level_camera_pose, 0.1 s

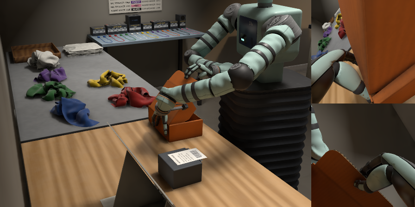R 133 451 1434, -82 47 -31, -44 -88 -17, 6, tips 13 29 104, 18 47 106, 4 46 105. L 10 646 1341, 0 100 0, 41 0 -91, 81, tips 13 11 103, 18 -90 104, 3 -90 105. Base. Camera 686, -1 37 93, 100 2 0
R533613609418547469456412483006t500500500i500500500m500500500 L503661585500600500541500409081t500500500i500500500m500500500 B500500500

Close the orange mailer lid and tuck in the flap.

R534613608418549469455413483000t500504500i500495500m499496500 L503661585500600500541500409080t500499501i501499500
